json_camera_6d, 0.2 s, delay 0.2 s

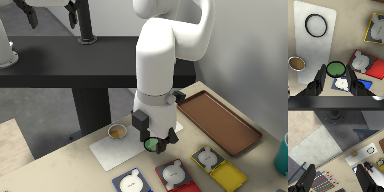R -226 -186 716, 0 74 67, 100 0 0, 89. L 23 108 719, 0 75 66, 72 46 -52, 47. Camera 626, 0 -74 -67
{"right": {"position": [-0.226, -0.186, 0.716], "rotation": [0.001, -0.667, 0.745, 1.000, 0.001, 0.000], "gripper": 0.089}, "left": {"position": [0.023, 0.108, 0.719], "rotation": [0.692, -0.481, 0.538, 0.722, 0.458, -0.519], "gripper": 0.047}}

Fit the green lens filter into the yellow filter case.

{"right": {"position": [-0.226, -0.185, 0.715], "rotation": [0.001, -0.667, 0.745, 1.000, 0.002, 0.000], "gripper": 0.089}, "left": {"position": [0.119, 0.119, 0.715], "rotation": [0.566, -0.551, 0.613, 0.824, 0.376, -0.423], "gripper": 0.045}}
